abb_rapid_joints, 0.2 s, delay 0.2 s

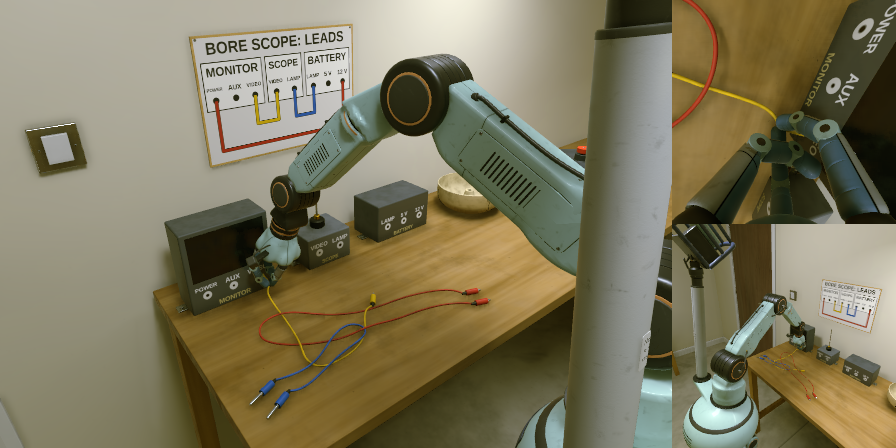R joints -14 44 82 7 25 14, 626 188 49, 32 17 -93, 95 -13 30, 14, tips 0 28 102, 6 -5 142, -8 -3 143. Torso joints 271. Base. Camera -180 545 629, 74 -50 -45, -57 -82 -3
MoveAbsJ [-14.2,44.1,82.3,7.4,25.5,13.6], vmax, fine, tool0;
g_MoveTo 13.8;
Set_thumb [0.0,28.4,102.2];
Set_index [6.3,-4.9,142.1];
Set_middle [-7.7,-3.1,142.5];
Set_torso [270.9];
Set_base [0.0,0.0,0.0];

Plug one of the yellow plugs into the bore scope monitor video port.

MoveAbsJ [-14.3,43.7,83.0,7.4,24.8,13.6], vmax, fine, tool0;
g_MoveTo 11.1;
Set_thumb [0.0,28.2,99.9];
Set_index [-7.7,-1.5,135.1];
Set_middle [4.6,-1.1,137.1];
Set_base [-0.2,0.0,0.0];
